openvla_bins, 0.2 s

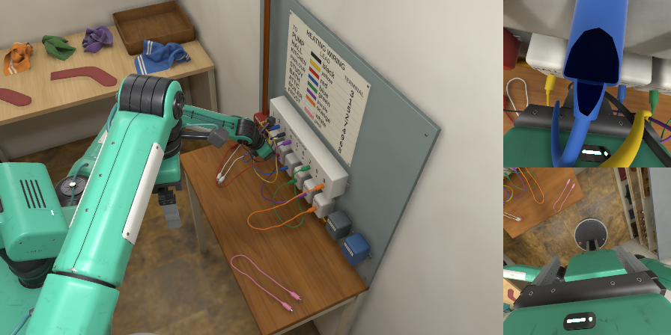R -139 47 734, 0 67 74, 16 73 -66, 110. L 85 -47 1591, 52 37 77, 41 68 -61, 30. Base. Camera 2110, -1 -67 -74

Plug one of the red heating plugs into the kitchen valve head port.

128 128 128 128 128 128 255 107 128 113 130 128 128 71 128 128 128
